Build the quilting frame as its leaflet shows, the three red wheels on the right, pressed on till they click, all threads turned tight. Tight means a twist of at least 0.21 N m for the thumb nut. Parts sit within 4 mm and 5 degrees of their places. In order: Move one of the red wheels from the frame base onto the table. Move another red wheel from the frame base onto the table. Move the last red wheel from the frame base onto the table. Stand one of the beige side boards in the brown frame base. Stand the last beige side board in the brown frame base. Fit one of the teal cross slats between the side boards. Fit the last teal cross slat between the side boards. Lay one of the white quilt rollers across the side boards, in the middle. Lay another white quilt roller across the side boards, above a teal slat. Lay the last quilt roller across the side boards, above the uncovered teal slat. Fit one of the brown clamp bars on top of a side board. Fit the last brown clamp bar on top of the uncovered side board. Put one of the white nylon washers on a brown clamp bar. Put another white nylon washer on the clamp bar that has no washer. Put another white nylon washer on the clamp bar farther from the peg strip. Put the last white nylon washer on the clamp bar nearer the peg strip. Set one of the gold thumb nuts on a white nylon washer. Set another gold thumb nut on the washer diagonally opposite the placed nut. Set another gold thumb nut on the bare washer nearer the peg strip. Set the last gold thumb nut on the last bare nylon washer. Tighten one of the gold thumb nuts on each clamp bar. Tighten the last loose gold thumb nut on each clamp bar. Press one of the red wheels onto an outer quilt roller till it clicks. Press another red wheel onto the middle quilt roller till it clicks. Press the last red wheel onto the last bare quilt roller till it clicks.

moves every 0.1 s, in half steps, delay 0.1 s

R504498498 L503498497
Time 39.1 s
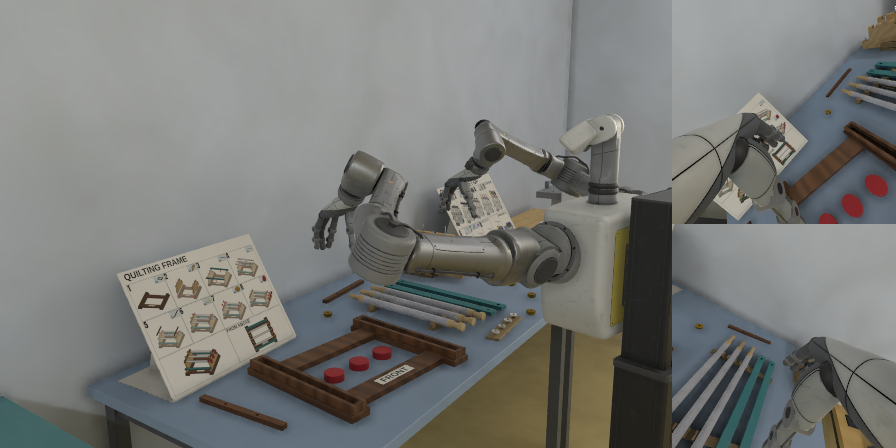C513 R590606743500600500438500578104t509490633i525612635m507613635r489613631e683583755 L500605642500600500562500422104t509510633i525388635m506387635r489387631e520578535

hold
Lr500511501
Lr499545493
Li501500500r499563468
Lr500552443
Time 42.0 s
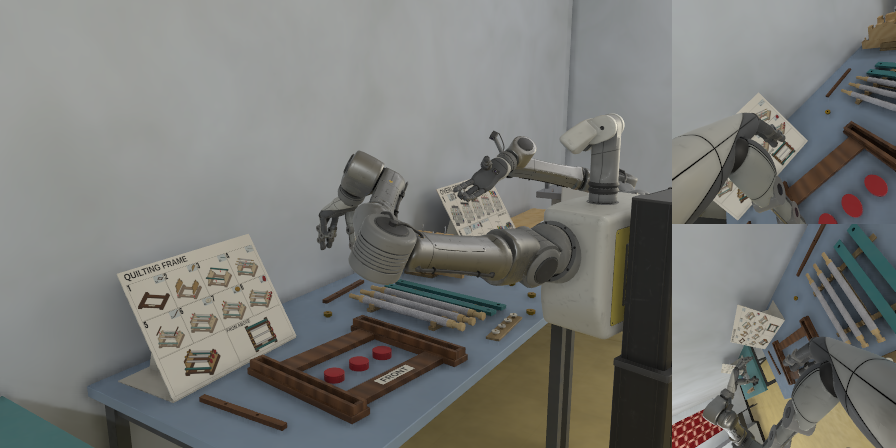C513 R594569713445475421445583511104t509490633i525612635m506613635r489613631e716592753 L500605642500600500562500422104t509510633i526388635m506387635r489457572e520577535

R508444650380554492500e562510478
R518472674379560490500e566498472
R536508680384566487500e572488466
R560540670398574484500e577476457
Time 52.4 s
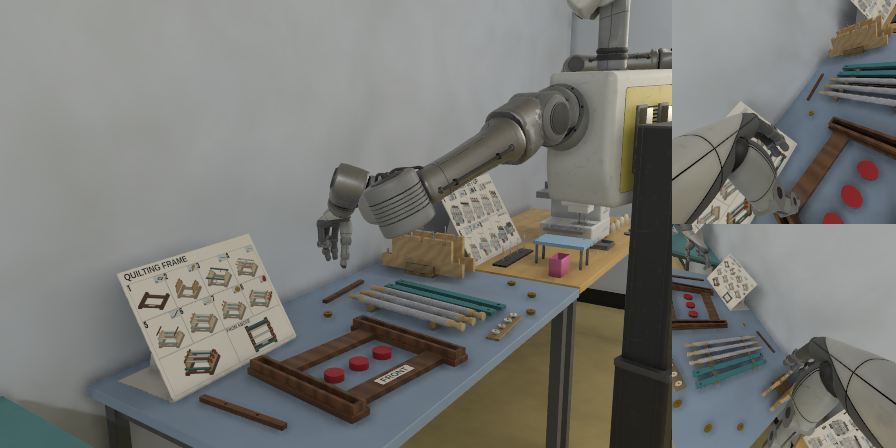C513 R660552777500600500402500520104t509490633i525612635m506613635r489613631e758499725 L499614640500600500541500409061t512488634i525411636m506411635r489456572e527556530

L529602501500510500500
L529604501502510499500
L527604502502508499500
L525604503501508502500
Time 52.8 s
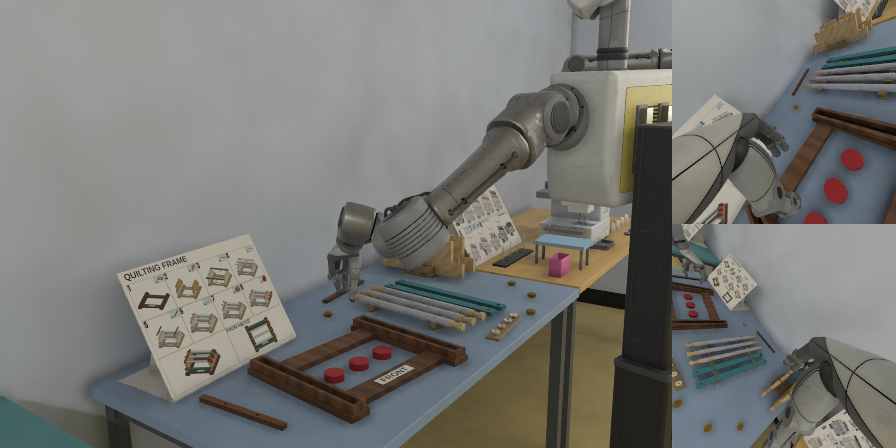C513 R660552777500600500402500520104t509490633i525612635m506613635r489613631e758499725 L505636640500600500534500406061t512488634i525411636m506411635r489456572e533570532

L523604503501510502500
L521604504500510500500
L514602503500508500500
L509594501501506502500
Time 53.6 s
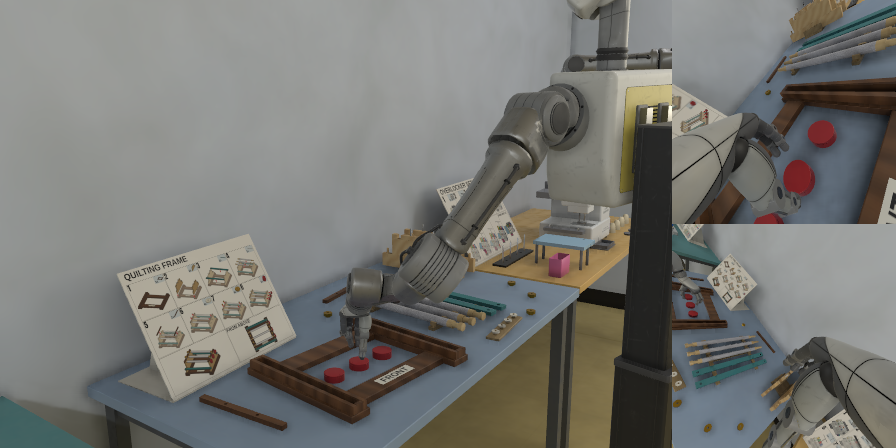C513 R660552777500600500402500520104t509490633i525612635m506613635r489613631e758499725 L510672642500600500526500403061t512488634i525411636m506411635r489456572e543589540

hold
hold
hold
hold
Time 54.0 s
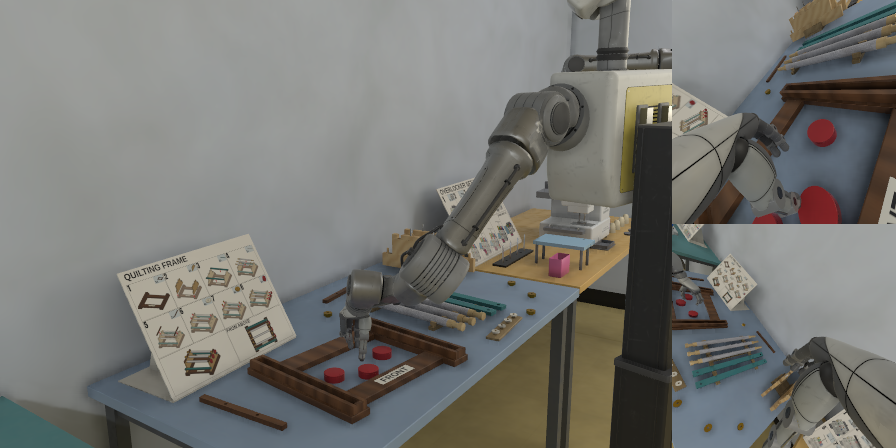C513 R660552777500600500402500520104t509490633i525612635m506613635r489613631e758499725 L510673642499600500526500403061t512488634i525411636m506411635r489456572e543590541

hold
hold
hold
L502494495500506500500
L505486487500512500500
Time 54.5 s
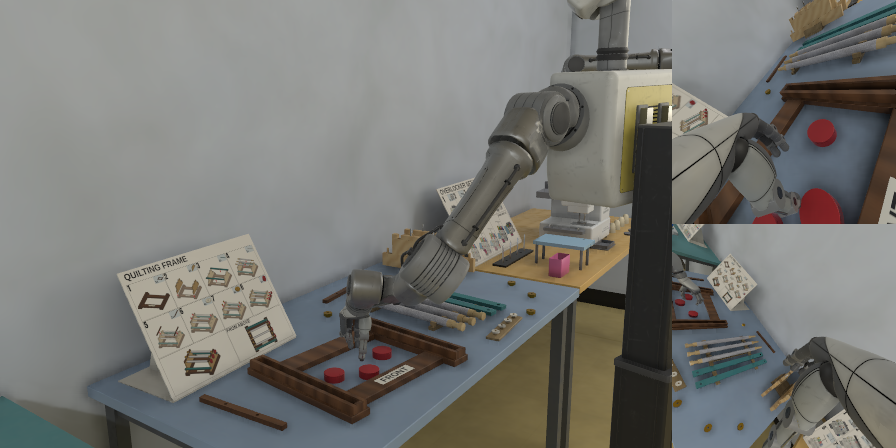C513 R660552777500600500402500520104t509490633i525612635m506613635r489613631e758499725 L510673642499600500526500403061t512488634i525411636m506411635r489456572e543590541

L509476479500522500500
L514472470501530497500
L514468466501534497500
L517470463499536498500
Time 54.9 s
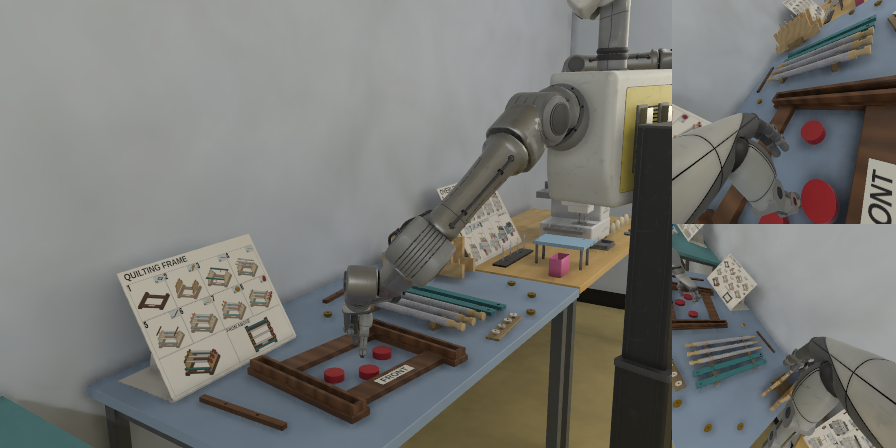C513 R660552777500600500402500520104t509490633i525612635m506613635r489613631e758499725 L512668637500600500509500400061t512488634i525411636m506411635r489456572e536580538

L519482462499534498500
L518498464499532498500
L511516474499530498500
L505528485499528498500
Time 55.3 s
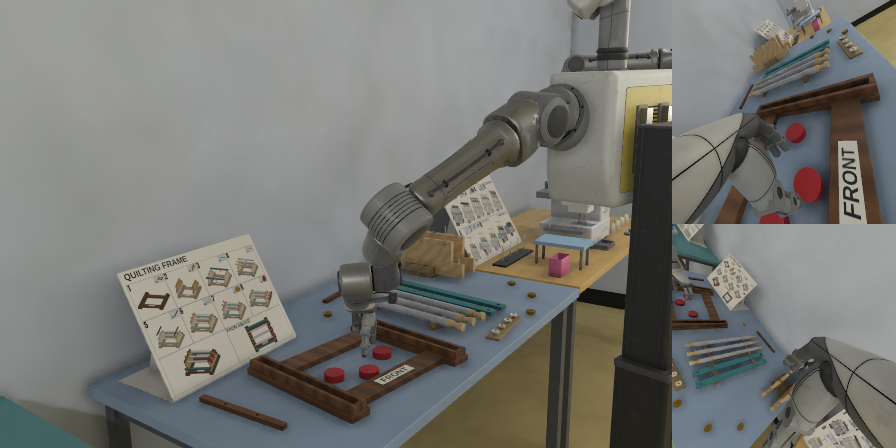C513 R660552777500600500402500520104t509490633i525612635m506613635r489613631e758499725 L515665631500600500487500401061t512488634i525411636m506411635r489456572e526564537

L501534493499518498500
L501532497
L502520499
hold
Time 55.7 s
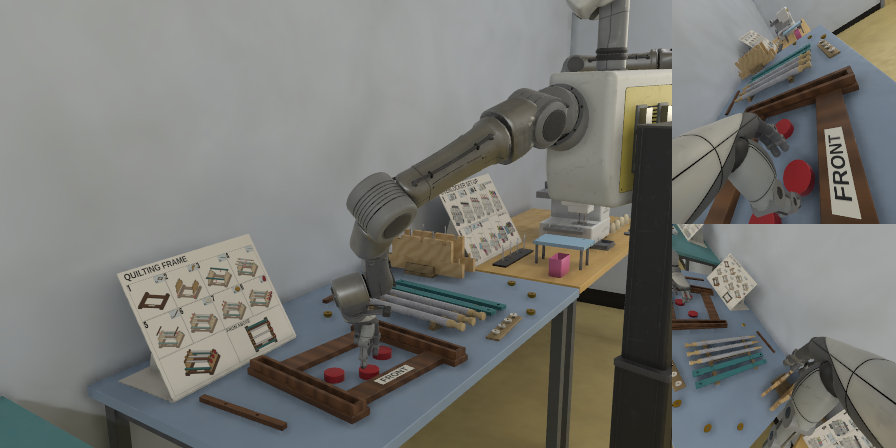C513 R660552777500600500402500520104t509490633i525612635m506613635r489613631e758499725 L515673629500600500474500403061t512488634i525411636m506411635r489456572e520561544

hold
hold
L502514499
L502528499
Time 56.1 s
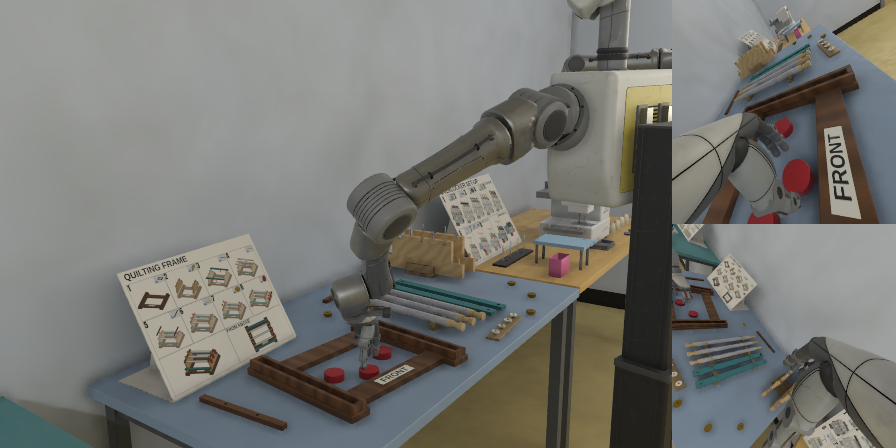C513 R660552777500600500402500520104t509490633i525612635m506613635r489613631e758499725 L515673629500600500474500403061t512488634i525411636m506411635r489456572e520561545

L502536499
L502532499501500502500
L501520497
hold
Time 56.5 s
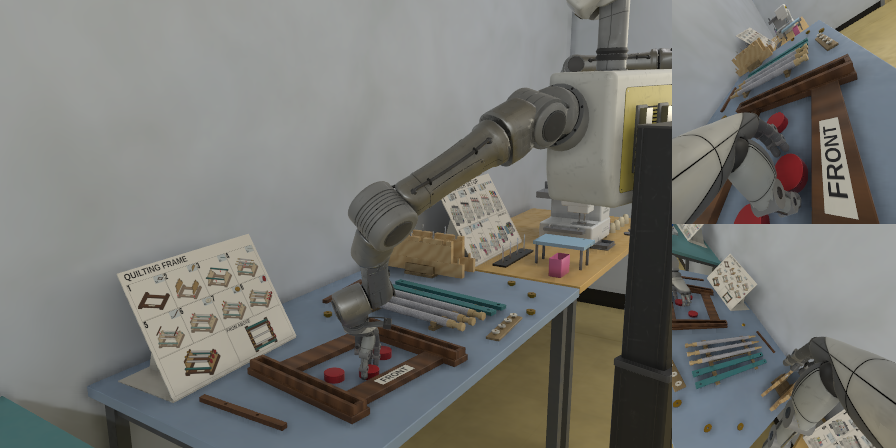C513 R660552777500600500402500520104t509490633i525612635m506613635r489613631e758499725 L516680629500600500474500403061t512488634i525411636m506411635r489456572e521565548

hold
hold
Lt500497501i500501500m500501501
Lt501494501i500505500m500504501
L502498499t501495500m500505500
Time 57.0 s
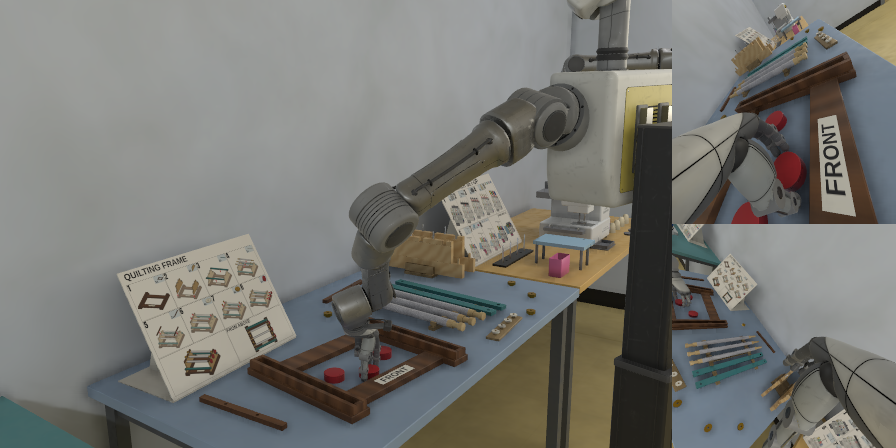C513 R660552777500600500402500520104t509490633i525612635m506613635r489613631e758499725 L515681629500600500474500403061t512488634i525411636m506411635r489456572e521566548

Lt501496500i500505500m500505500
Lt501496500i500505500m500505500
Li500505500m501505500
Lt500501500i500502500m501505500
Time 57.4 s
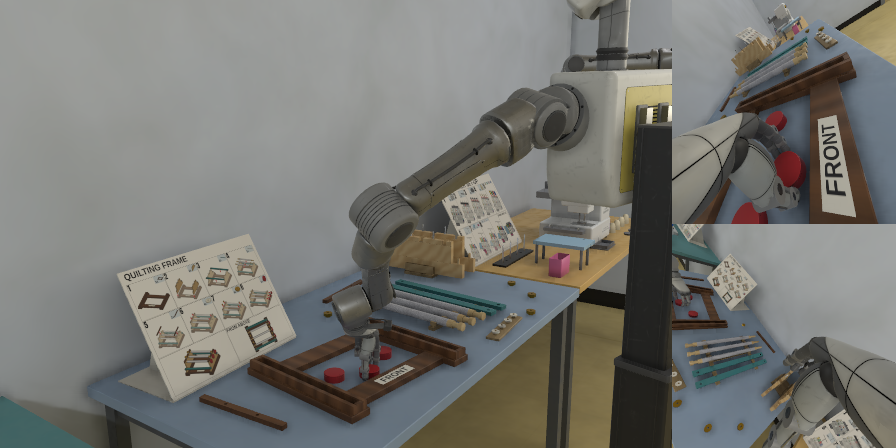C513 R660552777500600500402500520104t509490633i525612635m506613635r489613631e758499725 L515681629500600500475500403050t513482634i525416636m506416635r489456572e521566548

Lt500497499i500502499m500501499
Lt501489498i500504499m500503499r500500498
Lt502482497i499507499m499506498r500500497
L502496499t501482497i499509499m500508498r500500497
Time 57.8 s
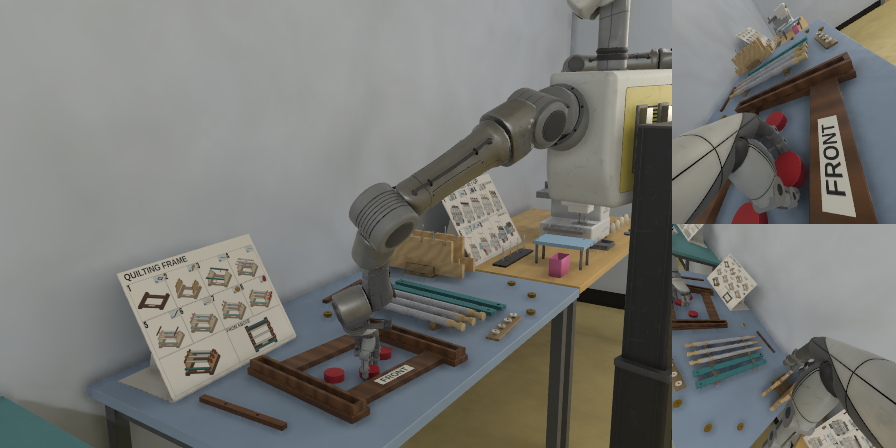C513 R660552777500600500402500520104t509490633i525612635m506613635r489613631e758499725 L516681629500600500474500403047t513482634i526419635m507419635r489456571e521566548

L502480499t501483497i499510498m500509498r500500497
L502462499t501484497i499511498r500500497
L510442502t501484497r500500497
L525430507t501483497r500500497
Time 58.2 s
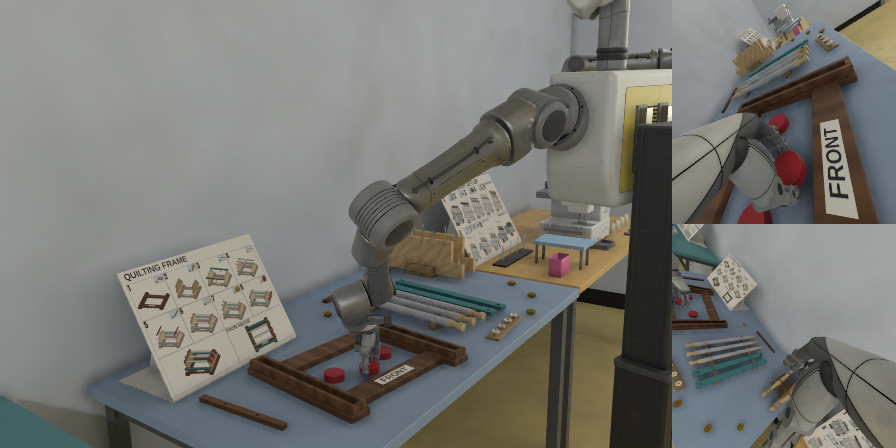C513 R660552777500600500402500520104t509490633i525612635m506613635r489613631e758499725 L516677629500600500474500403044t514479634i526419635m507419635r489456567e521564546

L552434522t501483497m499508498r500499497
L578444532t501483497i499510499r500499497
L592458540t501483497r500499497
L597470542t501483497r500499498
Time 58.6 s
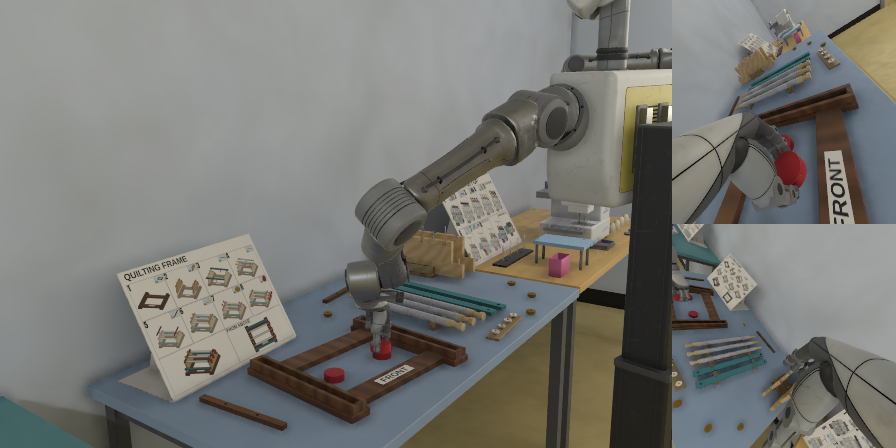C513 R660552777500600500402500520104t509490633i525612635m506613635r489613631e758499725 L525664634500600500474500403044t514479634i526419635m507420635r489455563e525564538

L601480545t501483497r500499498
L601486545t501483497r500499499
L601492545t501483497
L601496545502502499500t501483497
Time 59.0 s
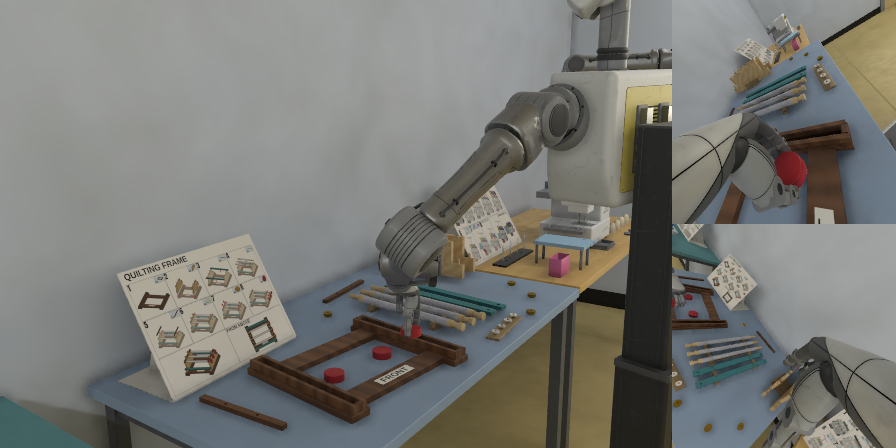C513 R660552777500600500402500520104t509490633i525612635m506613635r489613631e758499725 L543659642500600500475500403044t514479634i525420636m506420635r489454560e534577538

L600502543t501483497
L601506545t501483497
L598512544t501483497
L598520544t501483497
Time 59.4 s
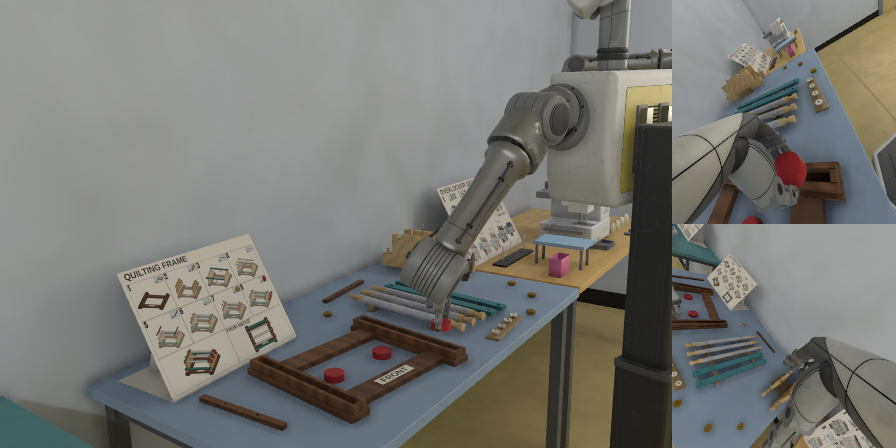C513 R660552777500600500402500520104t509490633i525612635m506613635r489613631e758499725 L564659652500600500474500403044t514479634i525420636m506420635r489454560e545593544

L596532543t501483497
L588544539t501483497
L564560528t501483497
L537570515t501483497
